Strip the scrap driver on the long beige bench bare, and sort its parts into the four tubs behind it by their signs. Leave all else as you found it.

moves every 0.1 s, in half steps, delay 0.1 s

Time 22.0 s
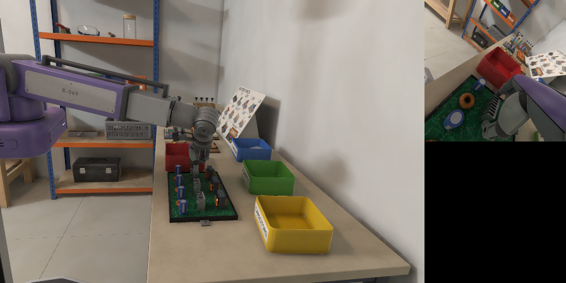C517 R490595474500600500483500599031t515512622i515581623m507536587r491532579l482532570e474541449

Rt500503500i500494500
Rt500504500
Rt500504500i500502500
Rt500504500
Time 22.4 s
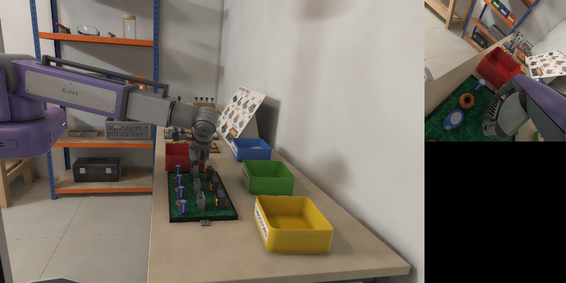C517 R490595474500600500483500599026t515515622i515574623m507536587r491532579l482532570e474541449

Rt500504500
hold
Rt501500500i500499500
Rt501510498i501489499m500499499r500499497l500500499
Rt502524494i503475496m500498496r500499496l501499497
Rt504536486i505463489r500499496l501499496
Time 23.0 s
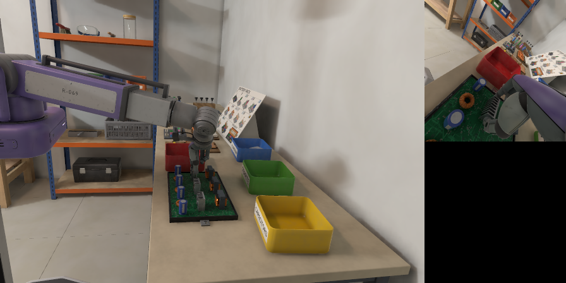C517 R490595474500600500483500599022t515519622i515575623m507536586r491531578l482532570e474541449

R499496498t504538484i506462487m500498496r500499496l502499496
R499494498t504540483i505460486m500498496r500499496l502500496
R497490499m500498496r500499496l501500496
R500486500m500499496r500499496l501499496
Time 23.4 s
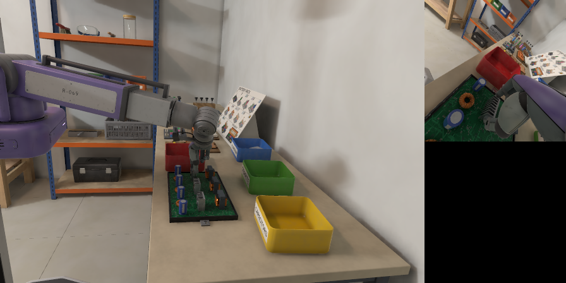C517 R490595474500600500483500599017t515521622i515573623m507534582r491530574l483531565e474541449

R498478501m500499496r500499496l500499496
R498464501500502500500m500499496r500499496l500500496
R502450506500508500500m500499496r500499496
R512430514500514500500m500499496r500500496l500501498
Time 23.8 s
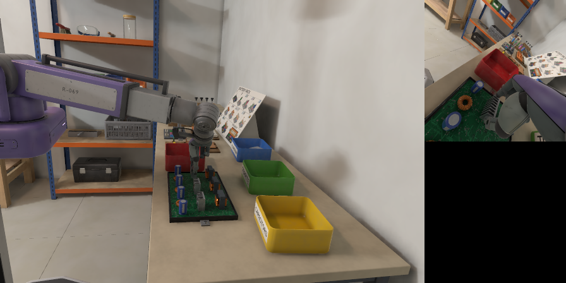C517 R490591474500600500483500599017t515521622i516573623m507532576r492529569l483530559e474538449

R526422532500520500500t505539483m500500496r500500496
R541428552500526500500
R552444567500530500500m500501498r500500497
R558460578500532500500
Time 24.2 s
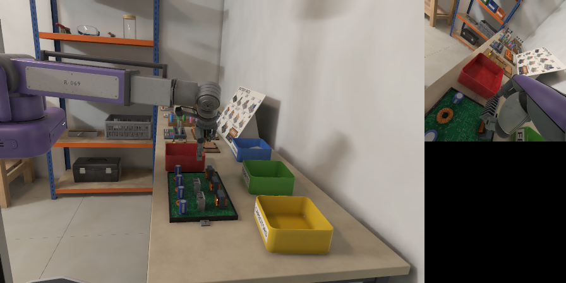C517 R496576481500600500498500600016t515521622i516573623m507532572r492529566l483531557e475525454

R562476583502532499500
R565488584502534499500
R567496585502534499500
R565498586501534497500
